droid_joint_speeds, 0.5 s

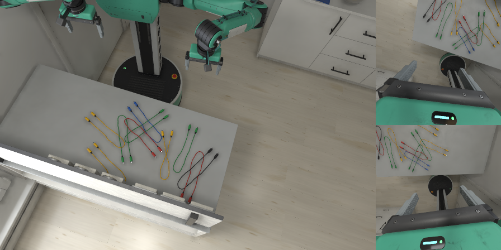R joints 117 19 -73 88 -63 115 -102, 499 -44 577, 0 0 -100, 0 -100 0, 110. L joints 122 62 -91 93 108 -115 35, 532 417 504, 0 0 -100, 0 -100 0, 110. Torso joints 722. Base. Camera 1191 409 1468, -39 -1 -92, -16 99 6

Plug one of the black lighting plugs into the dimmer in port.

[0.00, 0.00, 0.00, 0.00, 0.00, 0.00, 0.00, 0.00, 0.00, 0.00, 0.00, 0.00, 0.00, 0.00, 0.00, 0.00, 0.000, 0.075, 0.246, -0.086]
